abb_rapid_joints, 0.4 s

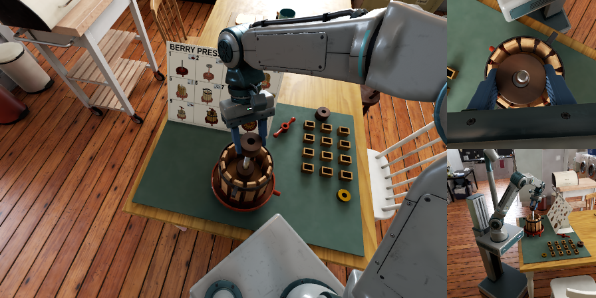R joints -34 30 51 100 -16 88 20, 180 374 305, -14 -43 -89, -95 32 0, 53. Torso joints 520. Base. Head 52 61. Camera -36 202 764, 30 38 -87, 79 -61 0
MoveAbsJ [-34.3,30.3,51.0,100.1,-16.2,87.7,20.3], vmax, fine, tool0;
g_MoveTo 53.0;
Set_torso [520.1];
Set_base [0.0,0.0,0.0];
Set_head [52.2,60.9];

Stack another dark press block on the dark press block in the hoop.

MoveAbsJ [-34.6,31.0,50.5,101.3,-16.7,86.1,20.6], vmax, fine, tool0;
g_MoveTo 43.2;
Set_base [0.1,0.0,0.0];
